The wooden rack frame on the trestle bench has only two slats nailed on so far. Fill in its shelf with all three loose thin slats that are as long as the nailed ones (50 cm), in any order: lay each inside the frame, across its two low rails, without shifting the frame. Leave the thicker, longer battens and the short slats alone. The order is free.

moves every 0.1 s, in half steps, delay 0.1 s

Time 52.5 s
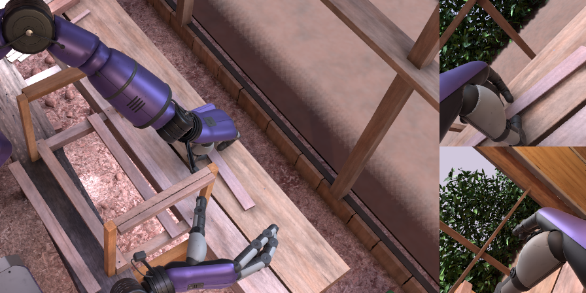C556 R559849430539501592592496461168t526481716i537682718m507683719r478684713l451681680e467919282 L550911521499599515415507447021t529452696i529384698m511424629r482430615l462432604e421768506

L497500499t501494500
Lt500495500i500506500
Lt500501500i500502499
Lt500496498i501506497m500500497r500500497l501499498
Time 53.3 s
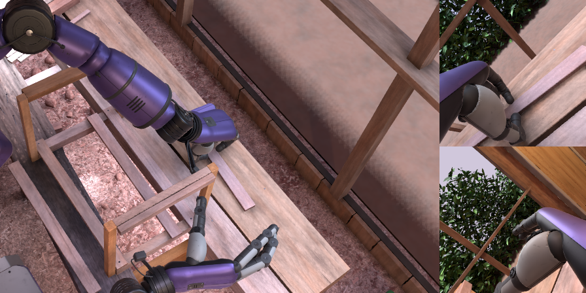C556 R559849430539501592592496461168t526481716i537682718m507683719r478684713l451681680e467919282 L550912521499599515415507447013t530447695i530390697m511425624r483430610l463431599e421768506

Lm500500495r500499495l501499496
L498500497m500500495r500499495l500499496
Lt501487496i502512496m501500495r500499495l500499496
Lm501500495r500499495l500499496
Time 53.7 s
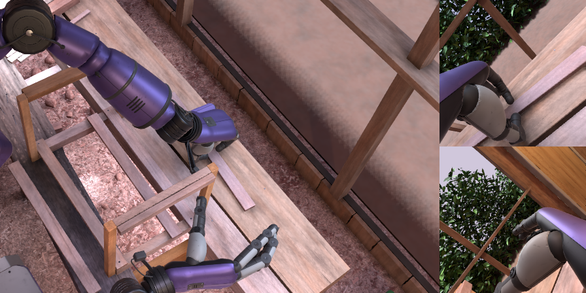C556 R559849430539501592592496461168t526481716i537682718m507683719r478684713l451681680e467919282 L550911521499599515416507447013t530447695i530391696m511425616r483429604l463429594e421768506

Lm500499496r499499496l500499497
Lm500498497r499498497l500498498
hold
Lm500498498r500497498l500499499
hold
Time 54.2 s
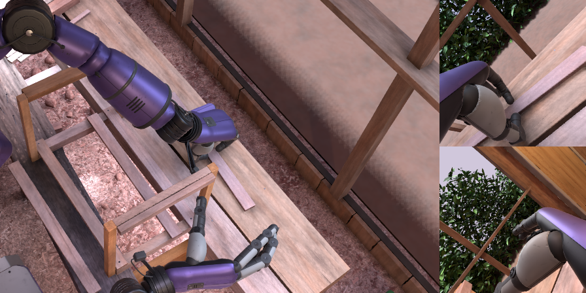C556 R559849430539501592592496461168t526481716i537682718m507683719r478684713l451681680e467919282 L550911521499599515416508447014t530447696i530391697m512423611r482427599l462427590e421767506

hold
hold
L497498499
L497496499
L498492497
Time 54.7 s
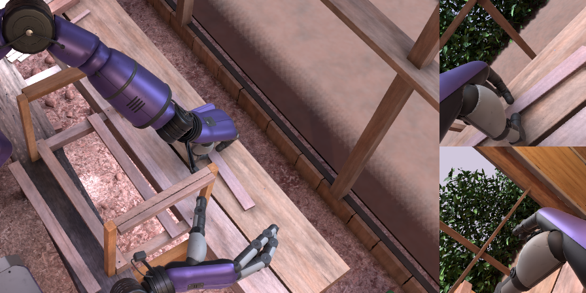C556 R559849430539501592592496461168t526481716i537682718m507683719r478684713l451681680e467919282 L550911521499599515416508447015t530447696i530391697m511421609r483425598l461427589e421767506

L498484497
L497472499
L498464501
L497464499
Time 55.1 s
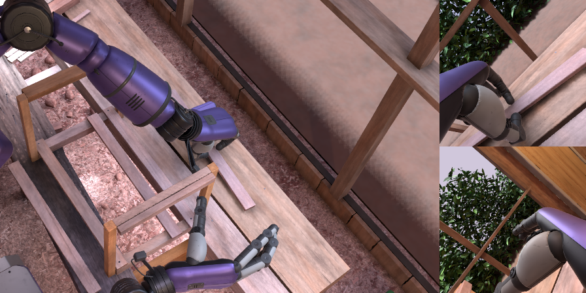C556 R559849430539501592592496461168t526481716i537682718m507683719r478684713l451681680e467919282 L550908521500599515415508447014t530447696i530391697m511421609r483425598l461427589e420766507

L496474498
hold
L499496498
hold
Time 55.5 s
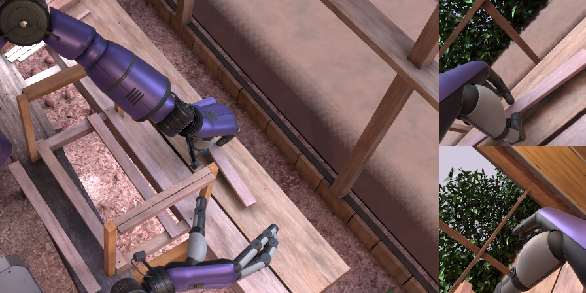C556 R559849430539501592592496461168t526481716i537682718m507683719r478684713l451681680e467919282 L550904521499599515415507447014t530447696i530391697m511421609r483425598l461427589e418763508

hold
L490492500
L474488501502504499500
L455480504502508499500
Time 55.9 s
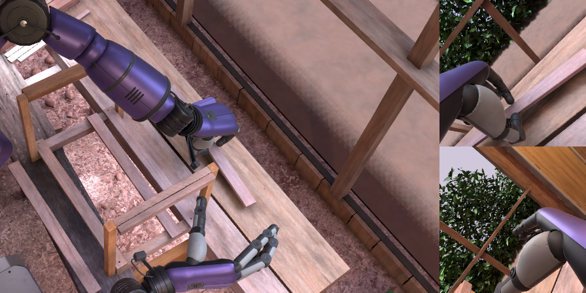C556 R559849430539501592592496461168t526481716i537682718m507683719r478684713l451681680e467919282 L549903521499599515415508447014t530447696i530391697m511421609r483425598l461427589e418763508

L437474507500510500500
L424470509498512501500
L411468508497514502500
L404468505496516505500
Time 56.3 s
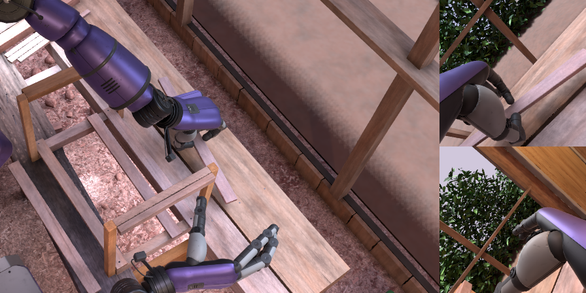C556 R559849430539500592592496461168t526481716i537682718m507683719r478684713l451681680e467919282 L535898523503599517411510456014t530447696i530391697m511421609r483425598l461427589e409751514

L404468498495516506500
L413472486496514508500
L426478473498512508500
L441484456498510508500
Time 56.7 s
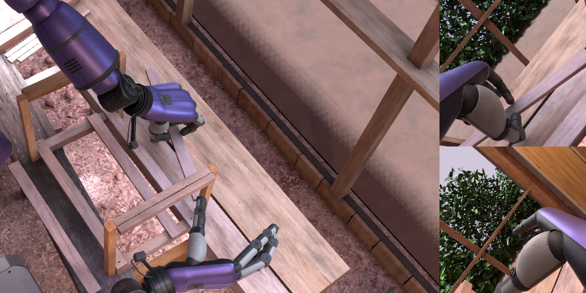C556 R559849430539500592592496461168t526481716i537682718m507683719r478684713l451681680e467919282 L517890521507599515406511467014t530447696i530391697m511421609r483425598l461427589e392741527

L461490439498508508500
L477496424
L492498406
L497498396500496507500
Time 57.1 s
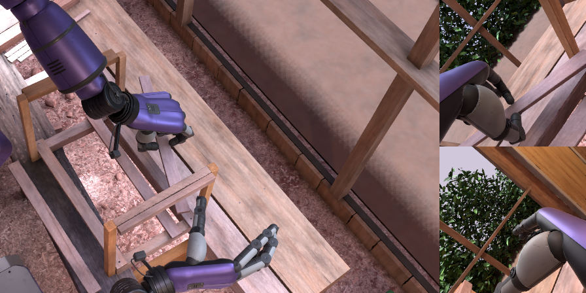C556 R559849430539501592592496461168t526481716i537682718m507683719r478684713l451681680e467919282 L510888507506599515405510471014t530447696i530391697m511421609r483425598l461427589e387738528

L492498396502492506500
L485500404502488503500
L473502417502486503500
L457504430501482504500
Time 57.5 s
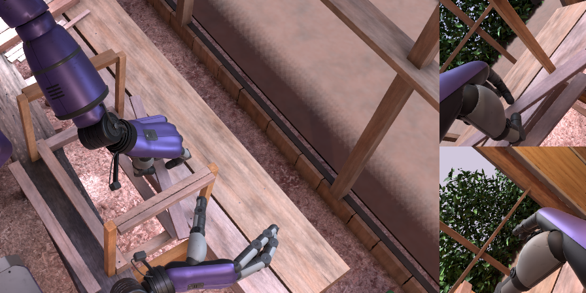C556 R559849430540501592592496461168t526481716i537682718m507683719r478684713l451681680e467919282 L508888486503599516407509464014t530447695i530391697m511421609r483425598l461427589e396736516

L441506446501480504500
L428510462501480504500
L421512484499480503500
L421516498498484504500
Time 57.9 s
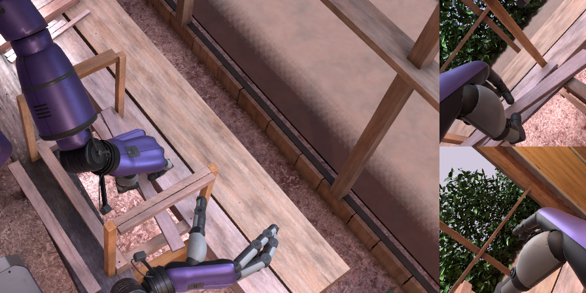C556 R559849430539500592592496461168t526481716i537682718m507683719r478684713l451681680e467919282 L495889476501598518414509450014t530447695i530391697m511421609r483425598l461427589e400734507

L430520507498488504500
L444528509498490504500
L461536510
L474538508499496506500
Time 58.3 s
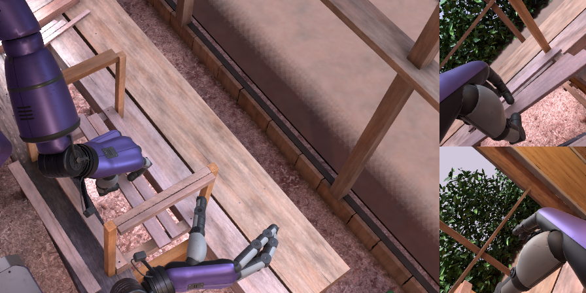C556 R559849430539501592592496461168t526481716i537682718m507683719r478684713l451681680e467919282 L481894478500599516419510442014t530447695i530391697m511421609r483425598l461427589e400735509

L485534506
L491526501
L494518499
L497510499
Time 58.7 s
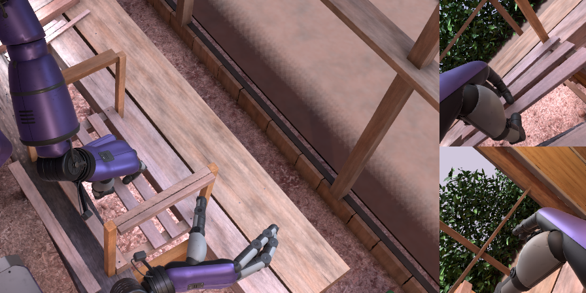C556 R559849430539501592592496461168t526481716i537682718m507683719r478684713l451681680e467919282 L478902479498599516419508441014t530447695i530391697m511421609r483425598l461427589e402740512

L499504498500500500500
hold
hold
L499498498500500500500
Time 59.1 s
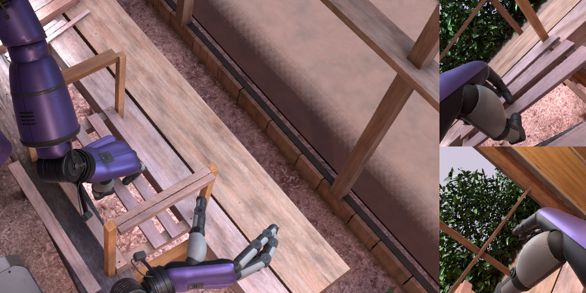C556 R559849430539501592592496461168t526481716i537682718m507683719r478684713l451681680e467919282 L478902479498599516419508441014t530447696i530391697m511421609r483425598l461427589e403741512

hold
hold
L497498499
Lt501491497i502509496
